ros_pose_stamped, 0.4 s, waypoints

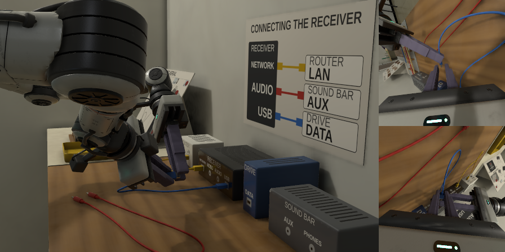R 529 99 78, 61 56 -56, 0 71 71, 15. L 566 108 81, 0 -71 -71, 0 71 -71, 20. Camera 302 -718 338, 32 93 -18, 95 -32 0
right_pose: {position: {x: 0.5289, y: 0.0991, z: 0.0776}, orientation: {x: 0.122, y: 0.876, z: 0.362, w: 0.297}}
right_gripper: {position: 0.0148}
left_pose: {position: {x: 0.5656, y: 0.1077, z: 0.0813}, orientation: {x: 0.000, y: 0.924, z: -0.383, w: 0.001}}
left_gripper: {position: 0.0203}

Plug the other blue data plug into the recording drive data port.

right_pose: {position: {x: 0.5287, y: 0.0987, z: 0.0771}, orientation: {x: 0.122, y: 0.876, z: 0.360, w: 0.296}}
right_gripper: {position: 0.0000}
left_pose: {position: {x: 0.5653, y: 0.1130, z: 0.0867}, orientation: {x: 0.001, y: 0.924, z: -0.383, w: 0.001}}
left_gripper: {position: 0.0303}
